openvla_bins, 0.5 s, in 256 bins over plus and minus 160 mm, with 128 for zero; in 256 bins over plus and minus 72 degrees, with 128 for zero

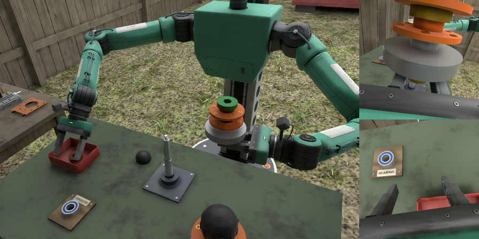R -387 118 932, -23 96 -13, -92 -18 34, 78. L 123 51 753, -94 -16 30, 33 -54 77, 35. Base. Camera 715, -4 -82 -57

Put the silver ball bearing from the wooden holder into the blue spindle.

152 190 74 119 123 129 180 129 128 128 128 128 128 0 128 128 128
